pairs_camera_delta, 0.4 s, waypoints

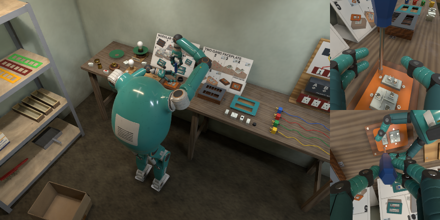R 92 -356 1869, -1 67 74, -78 -47 41, 14, tips 0 -15 145, 12 18 147, -12 15 146. L 81 -267 1963, 94 31 17, -12 73 -67, 50, tips 0 34 145, 12 -33 147, -12 -33 147. Base. Camera 2171, 0 -68 -73

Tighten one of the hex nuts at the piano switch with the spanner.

R: position x=+0 y=-3 z=+2 rotation rx=+0.6 ry=-35.3 rz=-39.0 grip=-14 thumb thumb_x=+0 thumb_y=+12 thumb_z=-5 index index_x=+0 index_y=-12 index_z=-4 middle middle_x=+0 middle_y=-7 middle_z=-3 | L: position x=+0 y=+0 z=+0 grip=+1 thumb thumb_x=+0 thumb_y=+0 thumb_z=+0 index index_x=+0 index_y=+0 index_z=-1 middle middle_x=+0 middle_y=+0 middle_z=+0 | base forward=+0 left=+0 turn_left=+0.0
